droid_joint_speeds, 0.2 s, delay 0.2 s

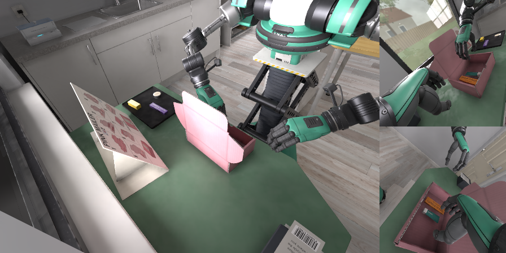R joints 69 27 -61 88 80 -70 -36, 527 6 122, 6 -2 -100, 10 99 -2, 57, tips 15 11 124, 22 83 126, 4 83 125, -12 82 122, -27 82 109. L joints 49 88 -56 117 115 -22 -30, 491 249 150, 21 -33 -92, -75 54 -37, 40, tips 15 -19 124, 21 -74 126, 4 -74 125, -13 -75 121, -28 -76 109. Torso joints 228. Base. Camera 934 382 643, -43 -56 -71, -73 67 -9

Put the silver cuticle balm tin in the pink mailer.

[-0.23, 0.67, 0.23, 0.44, 0.07, 0.02, 0.21, 0.40, 0.000, 0.000, 0.000, 0.000, 0.000, 0.000, 0.000, 0.000, 0.000, 0.000, 0.000, 0.000, 0.000, 0.000, 0.000, 0.00, -0.01, 0.00, 0.00, -0.02, 0.00, 0.02, 0.58, 0.000, 0.000, 0.000, 0.000, 0.000, 0.000, 0.000, 0.000, 0.000, 0.000, 0.000, 0.000, 0.000, 0.000, 0.000, 0.000, 0.000, 0.000, 0.00]
